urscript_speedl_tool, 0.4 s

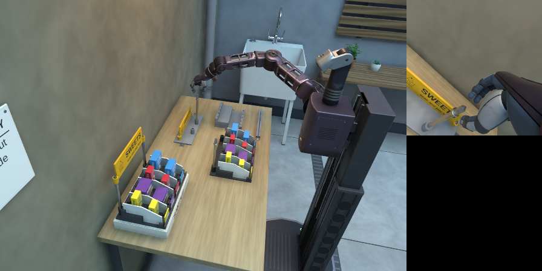R 2 747 1450, -6 100 7, -98 -7 21, 30, tips 13 18 104, 20 61 105, 6 61 105, -8 33 55, -18 32 50. Base. Camera 965, 2 58 81, 100 -4 0

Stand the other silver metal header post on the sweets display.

speedl(in_tool([0.003, -0.004, 0.053, 0.00, 0.00, 0.00]), a=5)
rq_move(188)
set_thumb([0.000, 0.013, 0.000])
set_index([-0.002, -0.014, 0.001])
set_middle([0.000, -0.011, -0.001])
set_ring([0.000, 0.000, 0.000])
set_little([0.000, 0.000, 0.000])
set_base([0.000, 0.000, 0.000])
